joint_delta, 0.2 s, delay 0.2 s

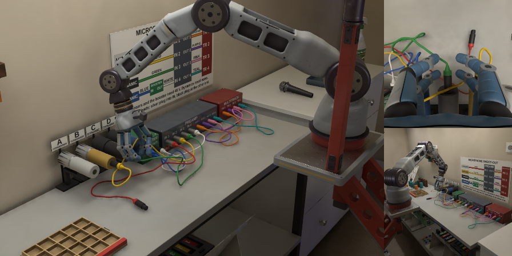R joints -28 61 72 10 67 -67, 714 329 126, -36 -1 -93, 0 100 -1, 30, tips 19 -23 147, 18 23 147, -18 23 147, -18 -23 147. Torso joints 549. Base. Camera -308 1359 866, 56 -72 -41, -79 -62 0

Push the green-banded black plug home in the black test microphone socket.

R500508500501491499501i500500500m500500500r500500500
